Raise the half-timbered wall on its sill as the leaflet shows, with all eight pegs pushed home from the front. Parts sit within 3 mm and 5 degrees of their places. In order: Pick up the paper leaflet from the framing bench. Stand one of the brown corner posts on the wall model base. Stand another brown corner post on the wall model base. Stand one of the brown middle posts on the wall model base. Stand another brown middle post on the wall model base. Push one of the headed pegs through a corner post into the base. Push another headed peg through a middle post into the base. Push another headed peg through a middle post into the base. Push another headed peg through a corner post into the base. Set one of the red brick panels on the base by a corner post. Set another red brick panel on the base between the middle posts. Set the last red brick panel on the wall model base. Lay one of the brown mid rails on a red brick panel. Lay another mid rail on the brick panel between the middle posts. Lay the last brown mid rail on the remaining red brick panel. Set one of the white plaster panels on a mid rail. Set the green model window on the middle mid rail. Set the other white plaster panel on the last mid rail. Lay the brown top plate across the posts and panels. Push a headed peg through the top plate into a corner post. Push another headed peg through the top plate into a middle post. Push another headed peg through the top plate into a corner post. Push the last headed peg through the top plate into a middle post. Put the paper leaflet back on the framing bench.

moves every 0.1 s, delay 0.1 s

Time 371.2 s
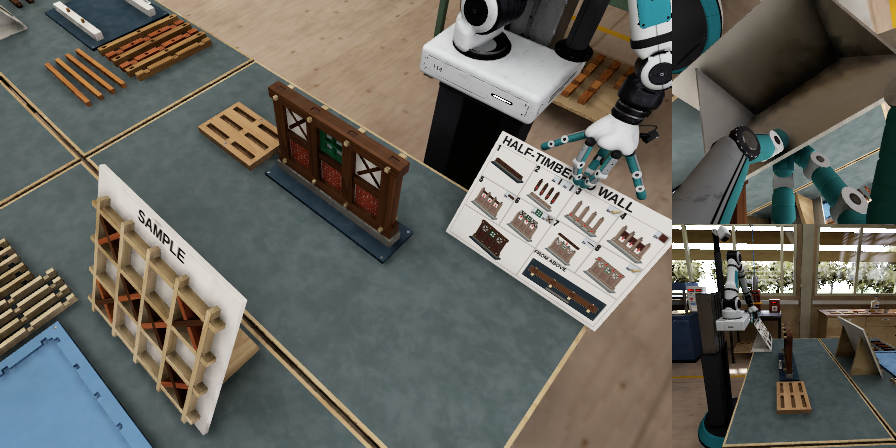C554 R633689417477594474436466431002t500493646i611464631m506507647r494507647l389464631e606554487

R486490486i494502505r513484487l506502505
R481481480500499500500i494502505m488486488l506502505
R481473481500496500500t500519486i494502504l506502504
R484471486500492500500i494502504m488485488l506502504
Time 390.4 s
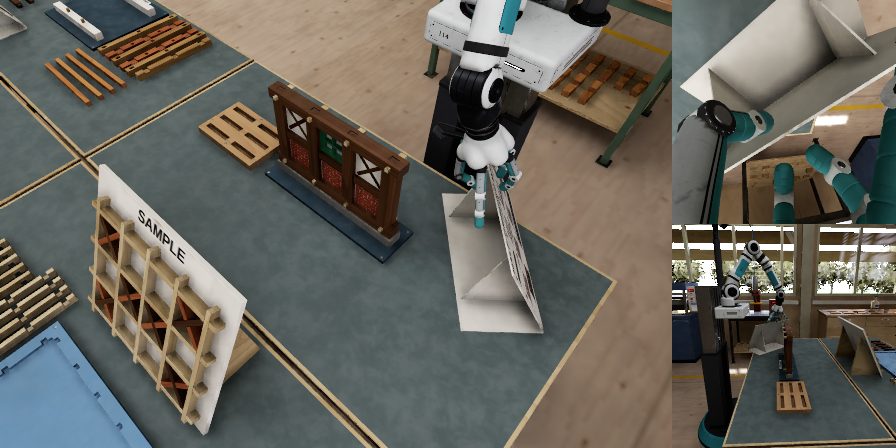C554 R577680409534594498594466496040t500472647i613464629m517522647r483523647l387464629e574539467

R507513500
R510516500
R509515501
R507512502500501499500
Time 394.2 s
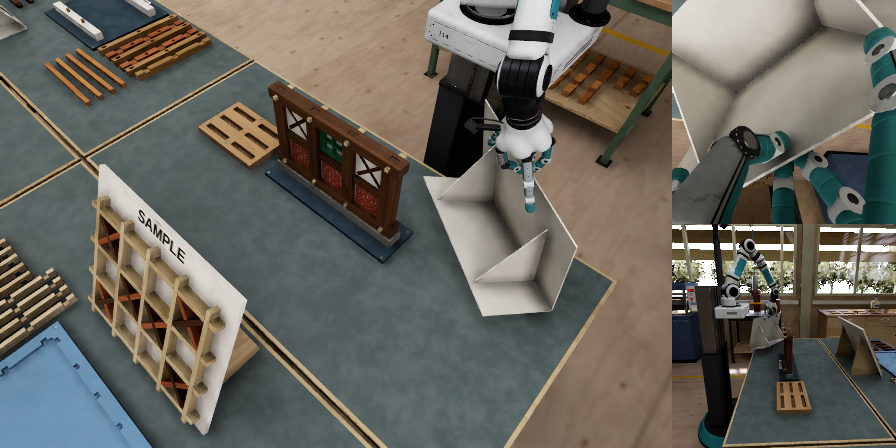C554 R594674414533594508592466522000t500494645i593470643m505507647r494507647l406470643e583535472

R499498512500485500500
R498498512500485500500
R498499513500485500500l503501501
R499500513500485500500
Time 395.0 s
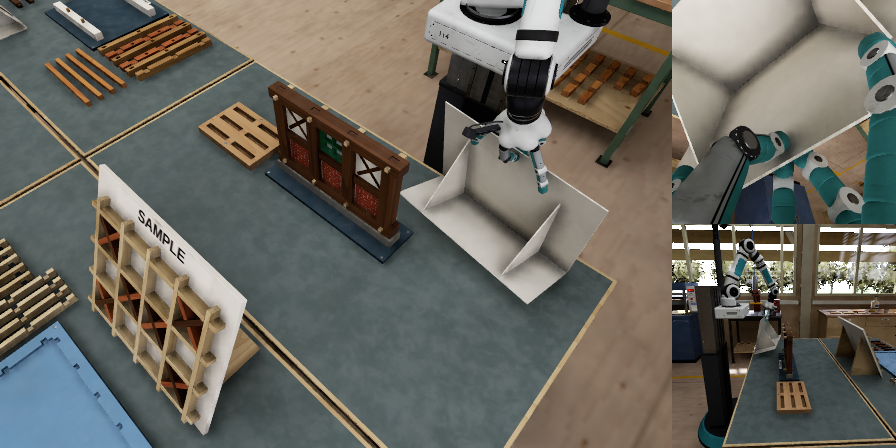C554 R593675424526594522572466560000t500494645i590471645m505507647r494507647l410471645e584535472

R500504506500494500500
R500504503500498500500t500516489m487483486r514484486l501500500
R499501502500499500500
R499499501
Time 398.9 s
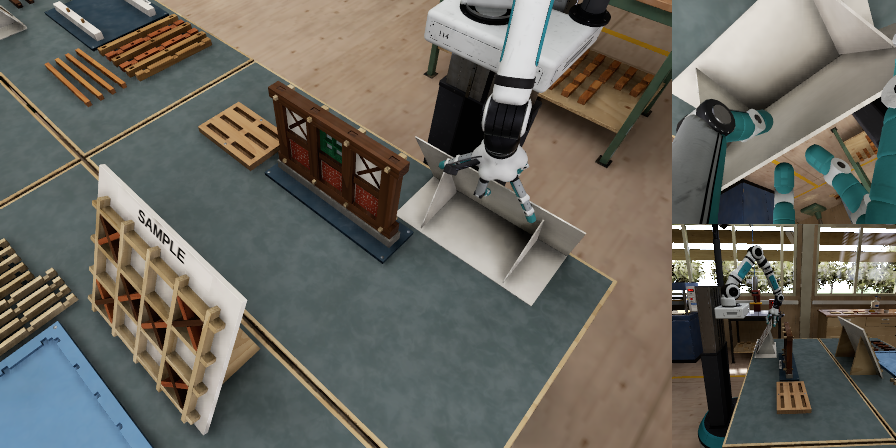C554 R584689417523594525565466568040t500471647i612464630m516522646r484523647l390464631e579545457

R492475492t500501500
R492464493
R495458496
R497459499
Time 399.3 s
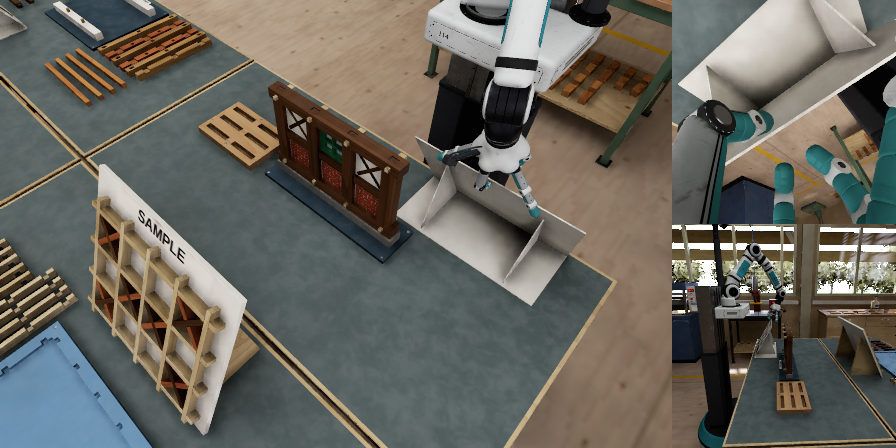C554 R581677413523594524565466569040t500472647i612463629m516523646r484523647l387463629e579541462

R499466501
R500475501
R500484501
R500492501
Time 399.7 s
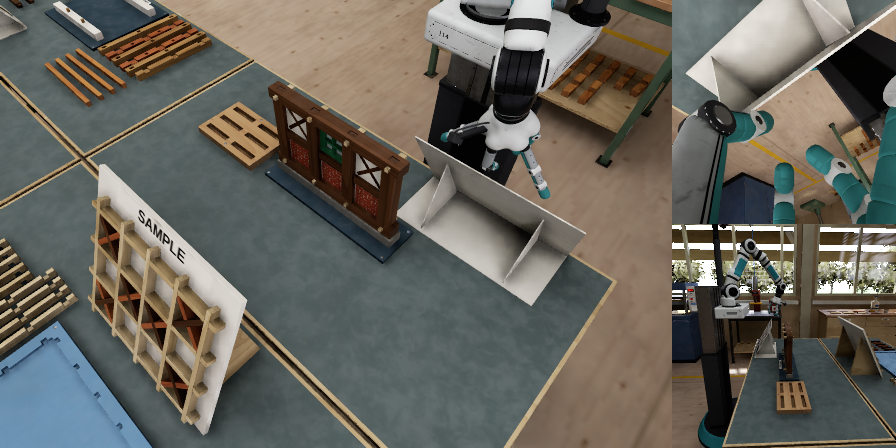C554 R580664413523594524565467569040t500472647i612463629m516523646r484523647l387463629e580536471

hold
hold
hold
hold
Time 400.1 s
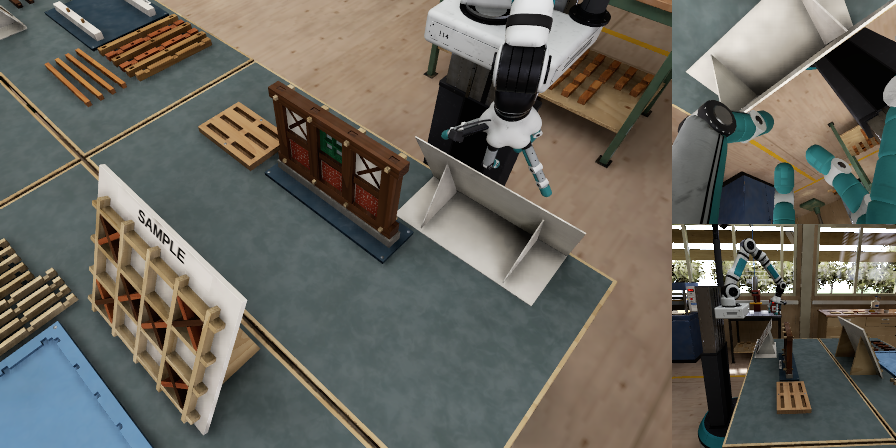C554 R581663413523594525565466568040t500472647i612463629m516523646r484523647l387463629e580535472

hold
hold
hold
hold
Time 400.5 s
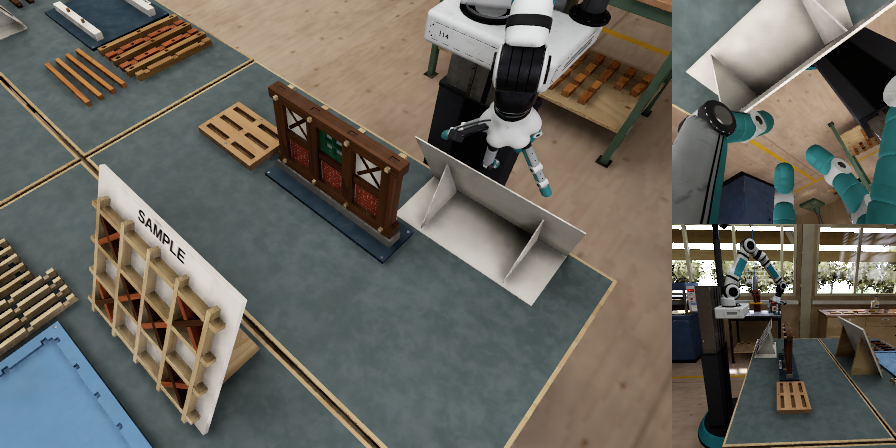C554 R581663413523594525565466568040t500472647i612463629m516523646r484523647l387463629e580535472

done
